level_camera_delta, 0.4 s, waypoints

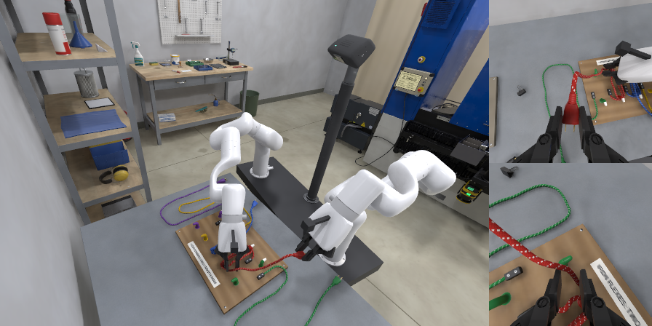R 15 780 494, 6 79 -62, -99 0 -10, 26. L 227 581 420, -51 82 -24, -43 0 90, 23. Camera 858, 4 56 82, 100 -8 0

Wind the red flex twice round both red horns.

R497491516500500500500 L500501500500499500477
